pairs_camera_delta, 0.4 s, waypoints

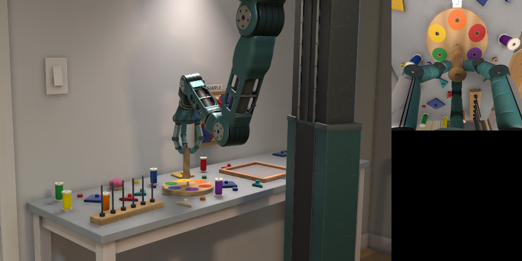R -32 65 1839, -1 99 14, 24 14 -96, 23, tips 0 -19 152, 17 10 152, -17 10 152. Base. Camera 481, 1 -99 -15

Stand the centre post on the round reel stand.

position x=+4 y=+1 z=+5 rotation rx=+0.2 ry=+0.0 rz=-0.1 grip=-14 thumb thumb_x=+0 thumb_y=+15 thumb_z=-7 index index_x=-19 index_y=-11 index_z=-11 middle middle_x=+19 middle_y=-11 middle_z=-11 | base forward=+0 left=+0 turn_left=+0.0
